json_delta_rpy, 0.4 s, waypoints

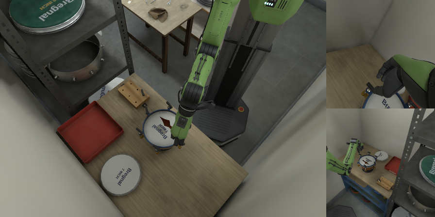R 606 -186 220, 0 0 -100, 100 -10 0, 21, tips 15 29 125, 24 65 125, 6 65 125, -10 40 66. Base. Camera 935 -157 1116, -43 -15 -89, -33 95 0

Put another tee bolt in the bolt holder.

{"arm": {"position": {"x": 0.3, "y": -0.4, "z": -46.8}, "rotation": {"roll": 0.0, "pitch": 0.0, "yaw": 0.5}, "thumb": {"thumb_x": 0.1, "thumb_y": 0.0, "thumb_z": 0.1}, "index": {"index_x": 0.5, "index_y": 0.2, "index_z": 0.2}, "middle": {"middle_x": 0.0, "middle_y": 0.1, "middle_z": 0.1}, "ring": {"ring_x": 0.0, "ring_y": 0.0, "ring_z": -0.5}}, "base": {"forward": 0.1, "left": 0.0, "turn_left": 0.0}}
